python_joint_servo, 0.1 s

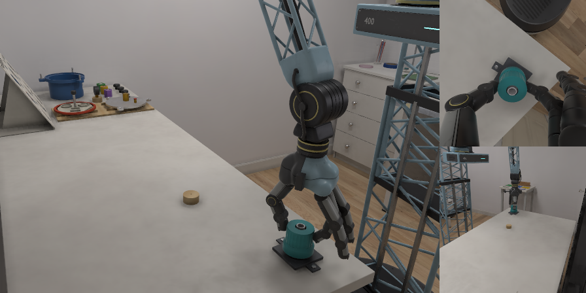R joints 4 70 31 120 -102 30 -18, 501 212 70, 0 -1 -100, -64 77 -1, 52, tips 0 -40 176, 30 95 176, 0 36 178, -30 97 175. Torso joints 775. Base. Camera 925 796 539, -34 -86 -38, -93 36 3
arm.servo_j([0.062, 1.220, 0.545, 2.090, -1.775, 0.529, -0.318])
arm.gripper.move(0.052)
arm.move_thumb(0.000, -0.040, 0.176)
arm.move_index(0.030, 0.095, 0.176)
arm.move_middle(0.000, 0.036, 0.178)
arm.move_ring(-0.030, 0.097, 0.175)
torso.move(0.775)
base.move(0.000, 0.000, 0.000)

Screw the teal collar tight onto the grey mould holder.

arm.servo_j([0.116, 1.254, 0.604, 2.092, -1.800, 0.588, 0.056])
arm.gripper.move(0.038)
arm.move_thumb(0.000, -0.018, 0.170)
arm.move_index(0.030, 0.096, 0.176)
arm.move_middle(0.000, 0.007, 0.169)
arm.move_ring(-0.030, 0.096, 0.175)
